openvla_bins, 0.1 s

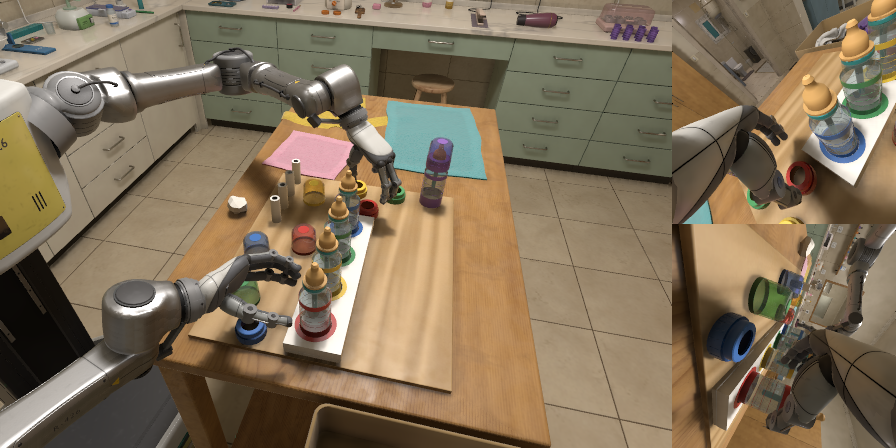R -82 125 697, 93 30 20, 4 -64 77, 78, tips 11 4 134, 25 98 136, 6 98 135, -11 99 131. L 75 -80 953, -3 77 64, -79 -41 46, 75, tips 11 -5 134, 26 -96 135, 7 -96 135, -11 -43 71. Base. Camera 1499, 2 -77 -64

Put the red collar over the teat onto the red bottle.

128 128 128 128 128 128 191 128 128 128 128 128 128 128 128 128 128 128 128 129 130 133 128 127 127 185 128 128 128 128 128 128 128 128 128 128 128 128 128 128 128
